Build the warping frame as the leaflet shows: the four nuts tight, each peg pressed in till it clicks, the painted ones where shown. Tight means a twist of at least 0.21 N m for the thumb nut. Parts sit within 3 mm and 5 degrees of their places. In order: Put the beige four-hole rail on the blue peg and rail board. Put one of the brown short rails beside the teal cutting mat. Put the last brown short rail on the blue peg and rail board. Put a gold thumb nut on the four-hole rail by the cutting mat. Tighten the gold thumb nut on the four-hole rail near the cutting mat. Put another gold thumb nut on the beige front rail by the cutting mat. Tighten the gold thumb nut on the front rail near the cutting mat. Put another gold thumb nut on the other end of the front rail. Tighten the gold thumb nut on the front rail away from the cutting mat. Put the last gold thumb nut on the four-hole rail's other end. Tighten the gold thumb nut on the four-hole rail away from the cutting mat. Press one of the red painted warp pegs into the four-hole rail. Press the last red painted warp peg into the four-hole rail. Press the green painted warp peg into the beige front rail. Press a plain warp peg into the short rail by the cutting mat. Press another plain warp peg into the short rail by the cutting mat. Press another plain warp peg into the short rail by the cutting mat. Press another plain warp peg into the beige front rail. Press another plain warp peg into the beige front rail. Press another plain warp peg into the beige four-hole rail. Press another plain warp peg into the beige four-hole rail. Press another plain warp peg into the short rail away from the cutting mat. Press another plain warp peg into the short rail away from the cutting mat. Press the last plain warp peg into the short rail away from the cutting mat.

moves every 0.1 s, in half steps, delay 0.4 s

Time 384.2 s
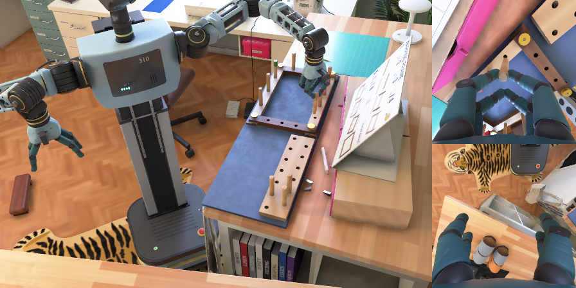C543 R364708469500600500594500535112t519434631i519566631m481566631r481434631e302685504 L565747576504600501408504462008t518511629i519487631m481496627r481505627e514683633

hold
L497500500
hold
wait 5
L497504500t500474485i500544463
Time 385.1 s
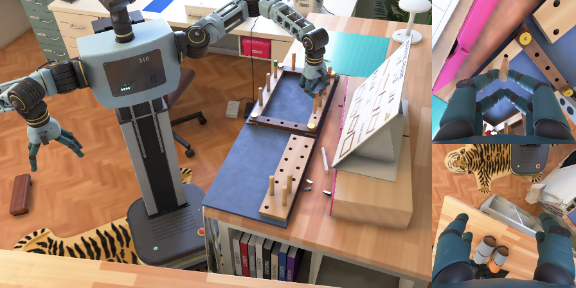C543 R364708469500600500594500535112t519434631i519566631m481566631r481434631e302685504 L565747576504600502408505462008t518511629i519487631m481496627r481505627e514683633

L500508497
L500512494
L502512493
L500514494
L500514497
L500514500
L499514501
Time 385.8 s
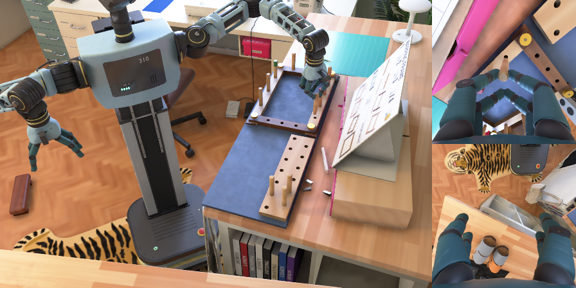C543 R364708469500600500594500535112t519434631i519566631m481566631r481434631e302685504 L566748576504600502408504462008t518511629i519487631m481496627r481505627e514683633

L499514501
L497514500
L497514500
L499514501
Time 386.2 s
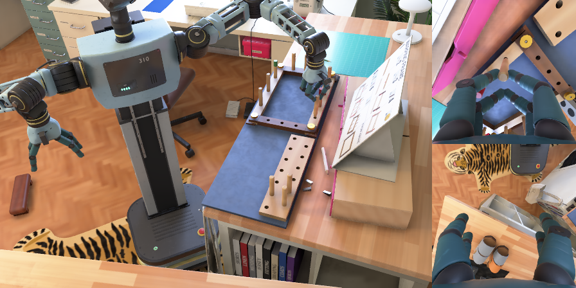C543 R364708469500600500594500535112t519434631i519566631m481566631r481434631e302685504 L566750575504600502408504462008t518511629i519487631m481496627r481505627e515684632

L499512501
hold
hold
hold
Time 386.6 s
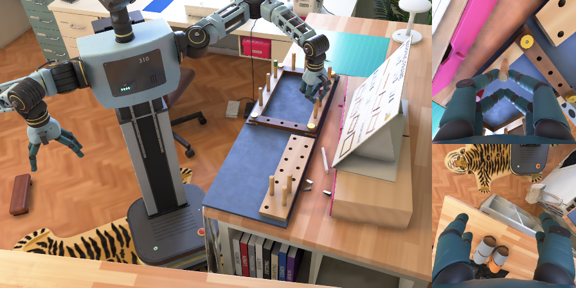C543 R364708469500600500594500535112t519434631i519566631m481566631r481434631e302685504 L566752575504600502408505462008t518511629i519487631m481496627r481505627e516684631

L496516501500500497500
L493524501502500496500
L493528501
L496530501
hold
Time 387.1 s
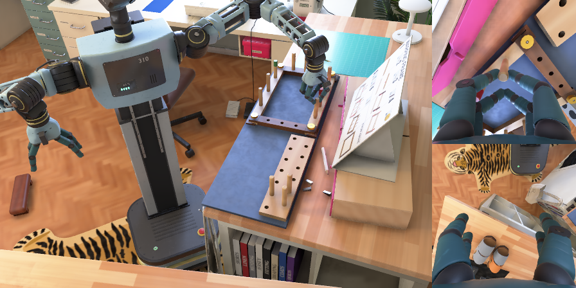C543 R363708469500600500594500535112t519434631i519566631m481566631r481434631e302685504 L566753575505600501408505462008t518511629i519487631m481496627r481505627e516684631

L501522501
hold
Lt501472483i500543466
hold
